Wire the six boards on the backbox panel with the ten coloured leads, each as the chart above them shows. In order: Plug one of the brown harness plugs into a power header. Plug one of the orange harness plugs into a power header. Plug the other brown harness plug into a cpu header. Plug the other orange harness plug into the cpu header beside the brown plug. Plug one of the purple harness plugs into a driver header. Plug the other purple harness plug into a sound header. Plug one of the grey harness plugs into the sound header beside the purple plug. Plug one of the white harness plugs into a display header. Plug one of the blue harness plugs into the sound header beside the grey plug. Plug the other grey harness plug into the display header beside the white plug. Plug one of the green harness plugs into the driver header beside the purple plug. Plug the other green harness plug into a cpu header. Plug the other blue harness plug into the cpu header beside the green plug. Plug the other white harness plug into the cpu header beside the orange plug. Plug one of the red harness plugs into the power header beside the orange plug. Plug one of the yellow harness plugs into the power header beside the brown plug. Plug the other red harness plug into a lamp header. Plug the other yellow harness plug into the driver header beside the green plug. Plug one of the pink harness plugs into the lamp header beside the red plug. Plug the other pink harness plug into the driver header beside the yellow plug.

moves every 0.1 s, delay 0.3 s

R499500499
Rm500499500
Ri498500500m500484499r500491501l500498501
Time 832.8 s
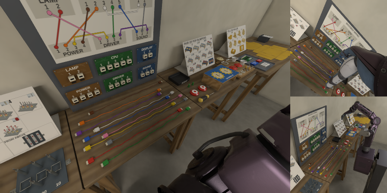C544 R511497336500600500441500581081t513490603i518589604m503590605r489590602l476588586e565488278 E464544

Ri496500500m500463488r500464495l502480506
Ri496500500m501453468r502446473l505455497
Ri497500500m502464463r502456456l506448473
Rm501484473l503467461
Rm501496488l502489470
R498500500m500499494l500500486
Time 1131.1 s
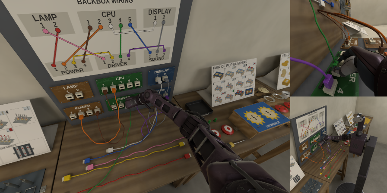C543 R472637380473574562408499460005t514529604i513554605m505538552r492536547l482535543e544597313 E482543

R499504504509500503500
R498501504503500501500
R498498505494500498500t500534481i508461475
R497496506489500496500
R497496506489500496500
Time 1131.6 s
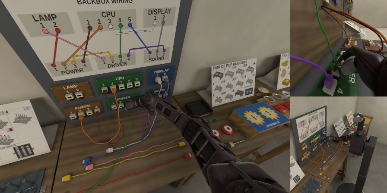C543 R472638381471568567408500460005t514529604i513554605m505538552r492536547l482535543e545599311 E482543

R497498505498500499500
R498501504507500502500
R499504503512500504500
R498505503512500503500
R498502505503500500500
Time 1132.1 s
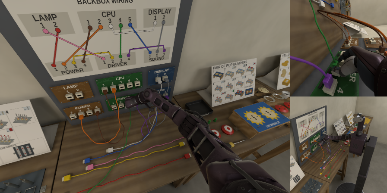C543 R472637381473576559408499460005t514529604i513554605m505538552r492536547l482535543e543597313 E482543

R497499506494500498500
R497499507494500498500
hold
hold
R498500502t498527488i505468484
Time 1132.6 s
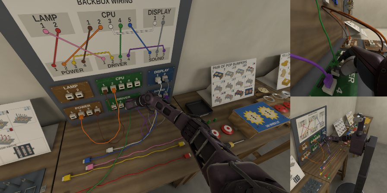C543 R471637381472573563409500460005t514529604i513554605m505538552r492536547l482535543e543598313 E482543

R499499499500500500500t499510497i502488497
R499499499t500499500i500501500
Rt500498500i500504500
R500497498t500496500i500505500
R500492495t499491500i500507500m500499504r500500501l500500501e508496502
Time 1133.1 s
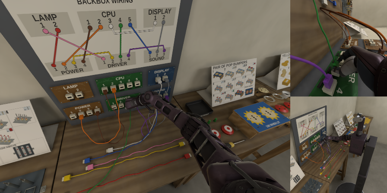C543 R472637380472573562408500460007t514527604i514555605m505538552r492536547l482535543e544598312 E482543

R502486492t498492500i499504500m500498506r500498505l500499504
R503482490t499495500i499500500m500499507r500499504
R503482489t499499500m500500505l500499502
R502485491m500500504r500500502l500500501
R500491494m500500502l500500501
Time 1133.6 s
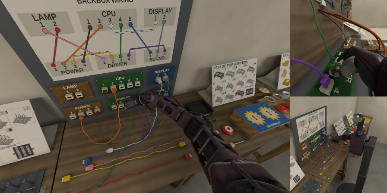C543 R473632377472573562409500460018t513518604i513562605m505536558r492534551l482534546e549596312 E482543

Rm500500502l500500502
Rr500500502
hold
Rr500500502l501500501
Rl501499501
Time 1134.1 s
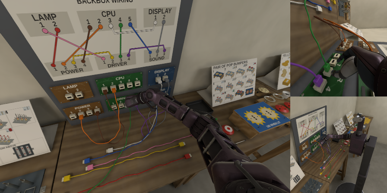C543 R473628375472573562409500460017t513518604i513560605m505536562r492534554l481533548e552595312 E482543

Rl501500501
R500499493498502501500l500500501
R502498485496504503500
R505497473493507505500
R507496464490510507500
R507495459488512508500
R507496457487512508500
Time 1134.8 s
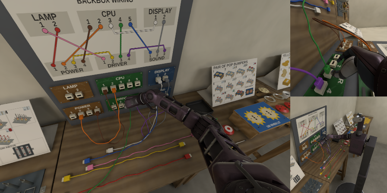C543 R474628371473575560407495464017t513518604i513560605m505536562r492534555l482533550e557596309 E482543

R506496458487512508500
R503496459488512508500
R492495461488512508500
R479493463488511507500
R468491467489510507500
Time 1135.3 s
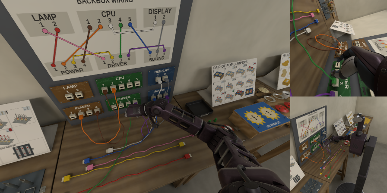C543 R478626349473583549404476487017t513518604i513560605m505536562r492534555l482533550e569602297 E482543

R463491471490510506500
R468493477492508505500
R479495485495505503500
R490498492497502502500
hold
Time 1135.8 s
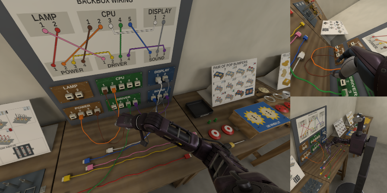C543 R465622331470588537408464512017t513518604i513560605m505536562r492534555l482533550e556615290 E482543

R499500499500500500500
hold
hold
hold
hold
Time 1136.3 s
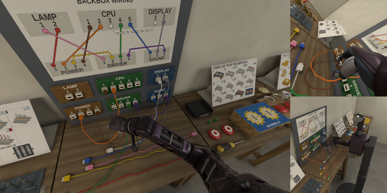C543 R461621328470589535409462517017t513518604i513560605m505536562r492534555l482533550e553616289 E482543

R499500500
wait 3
Re495505493
Re487512484
Re481516478
Re477517476
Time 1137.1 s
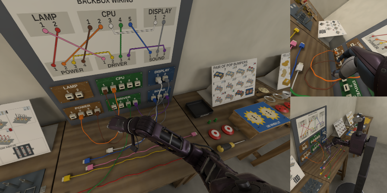C543 R461621329470589535409462516017t513518604i513560605m505536562r492534555l482533550e552617288 E482543

Re478514478
hold
hold
hold
R499499499
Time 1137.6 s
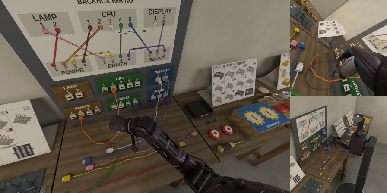C543 R461621329469589535409462516017t513518604i513560605m505536562r492534555l482533550e543624278 E482543

R499494499e498495499
R499486499e498487499
R499480499e499480500
R499475500e499478503
R499475500e499478503
